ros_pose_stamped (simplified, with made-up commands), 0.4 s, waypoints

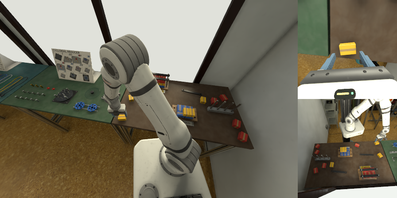R 376 328 66, 0 -1 -100, -6 -100 1, 76. Base. Camera -2 144 741, 61 -5 -79, -9 -100 0
pose: {position: {x: 0.3763, y: 0.3278, z: 0.0658}, orientation: {x: 1.000, y: -0.030, z: 0.001, w: 0.004}}
gripper: {position: 0.0763}
base: {forward: 0.0000, left: 0.0000, turn_left: 0.000}

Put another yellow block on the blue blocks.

pose: {position: {x: 0.3762, y: 0.3310, z: 0.0620}, orientation: {x: 1.000, y: -0.023, z: 0.001, w: 0.000}}
base: {forward: 0.0000, left: 0.0000, turn_left: 0.001}
